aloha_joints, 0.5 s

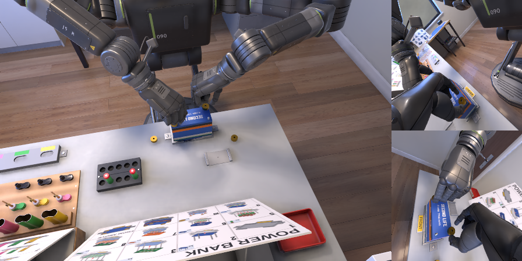R joints 153 26 -141 118 121 -19 10, 455 -51 118, 0 0 -100, 59 81 0, 15, tips 15 26 124, 16 68 125, 7 43 74, -10 40 66, -21 39 59. L joints 113 40 -93 107 126 -64 -45, 412 52 119, 0 0 -100, 27 96 0, 15, tips 15 -26 125, 15 -68 125, 6 -44 74, -10 -40 66, -22 -39 59. Torso joints 175. Base. Camera 899 -53 669, -57 8 -82, 19 98 -3
[1.971, 0.702, -1.630, 1.873, 2.195, -1.110, -0.778, 0.15, 0.015, -0.026, 0.125, 0.015, -0.068, 0.125, 0.006, -0.044, 0.074, -0.010, -0.040, 0.066, -0.022, -0.039, 0.059, 2.666, 0.450, -2.470, 2.058, 2.118, -0.327, 0.166, 0.15, 0.015, 0.026, 0.124, 0.016, 0.068, 0.125, 0.007, 0.043, 0.074, -0.010, 0.040, 0.066, -0.021, 0.039, 0.059, 0.175, 0.000, 0.000, 0.000]

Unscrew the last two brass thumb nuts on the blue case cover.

[1.911, 0.590, -1.564, 1.711, 2.298, -1.366, -1.152, 0.15, 0.015, -0.026, 0.125, 0.015, -0.067, 0.125, 0.006, -0.044, 0.074, -0.010, -0.040, 0.067, -0.021, -0.039, 0.059, 2.810, 0.269, -2.558, 2.144, 1.564, -0.310, 1.187, 0.15, 0.015, 0.026, 0.124, 0.015, 0.067, 0.125, 0.007, 0.044, 0.074, -0.010, 0.040, 0.066, -0.021, 0.039, 0.059, 0.173, 0.000, 0.000, 0.000]
